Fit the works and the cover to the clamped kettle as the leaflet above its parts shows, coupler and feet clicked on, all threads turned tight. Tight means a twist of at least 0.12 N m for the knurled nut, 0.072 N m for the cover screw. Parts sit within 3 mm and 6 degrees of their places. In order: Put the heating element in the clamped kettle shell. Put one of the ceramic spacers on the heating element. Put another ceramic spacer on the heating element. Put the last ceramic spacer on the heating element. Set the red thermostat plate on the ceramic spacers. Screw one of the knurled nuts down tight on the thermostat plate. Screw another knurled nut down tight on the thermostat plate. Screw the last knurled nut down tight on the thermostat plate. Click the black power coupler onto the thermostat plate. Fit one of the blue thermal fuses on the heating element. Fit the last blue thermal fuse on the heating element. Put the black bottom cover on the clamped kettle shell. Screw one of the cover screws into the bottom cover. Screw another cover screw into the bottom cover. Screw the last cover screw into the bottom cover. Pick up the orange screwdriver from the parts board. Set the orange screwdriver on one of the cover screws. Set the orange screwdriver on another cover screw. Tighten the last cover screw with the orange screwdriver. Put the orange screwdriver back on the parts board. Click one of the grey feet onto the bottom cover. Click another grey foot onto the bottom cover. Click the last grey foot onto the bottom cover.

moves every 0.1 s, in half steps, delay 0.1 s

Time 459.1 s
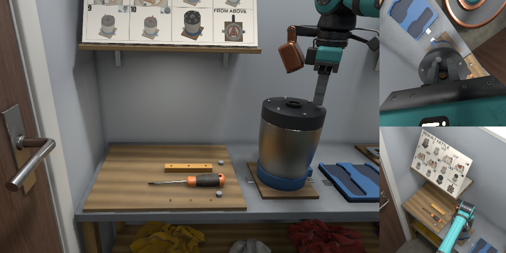C524 R580552403500600500454500411023

R409508434500532500500
R400522432500536500500
R398534434501538502500
R404552445501540502500
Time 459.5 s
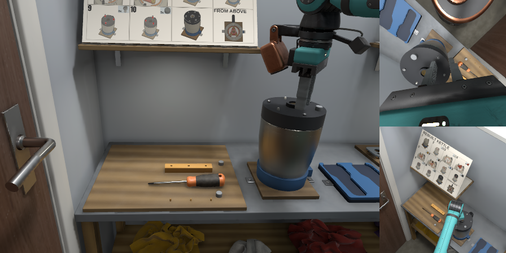C524 R566553393501600501440501420031

R410566458501540502500
R416582475499542501500
R419596490499544501500
R423606498499546502500
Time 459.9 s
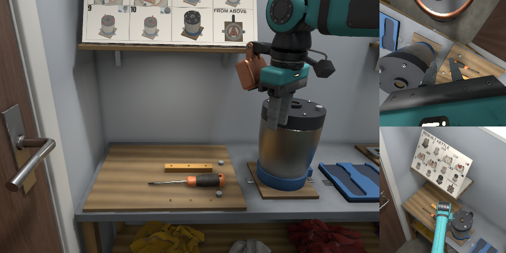C524 R551563386501600502423502436031

R428608504499546502500
R431610508499546502500
R433608511499546502500
R435606512501544503500
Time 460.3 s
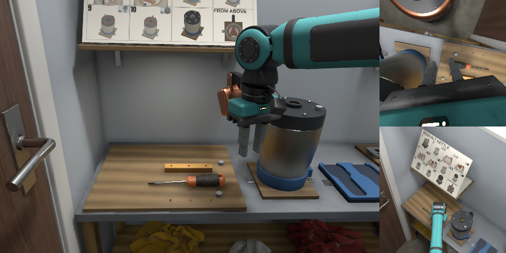C524 R538581387501600500409501459031

R440602512501542503500
R452590508501534502500
R464576506500528502500
R475554504500518502500
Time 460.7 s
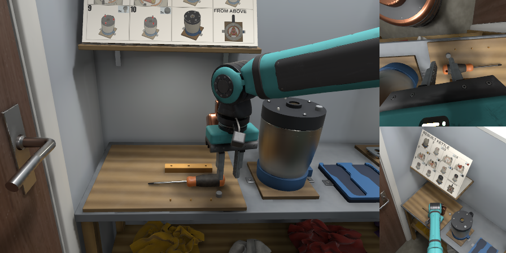C524 R528598389501600500402501482031

R486534502
R494518501500504500500
R498506498500502500500
hold
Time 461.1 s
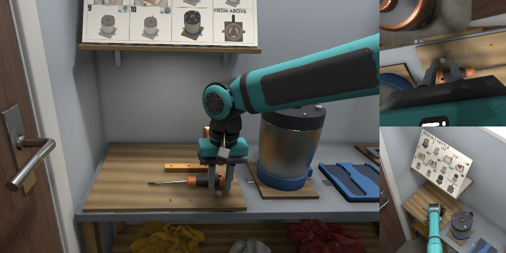C524 R525606390500600500400500490031

hold
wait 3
R502496500
hold
hold
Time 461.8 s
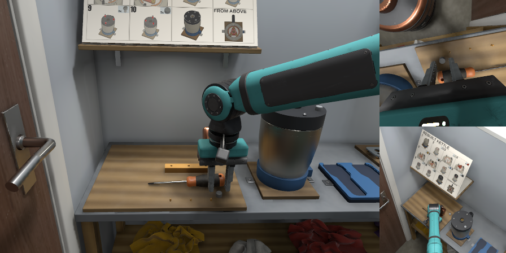C524 R524607390500600500400500491031

hold
R502502496
R502506496
R502514496
R502518498
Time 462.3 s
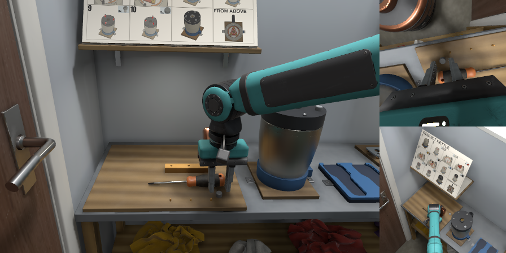C524 R525607390500600500400500491031

R502518498
R502514498
R502508498
hold
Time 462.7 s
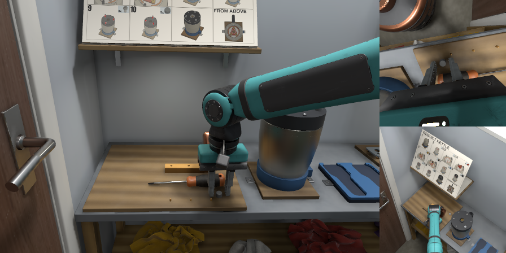C524 R525610390500600500400500491031

hold
R500498498500500500476
hold
hold
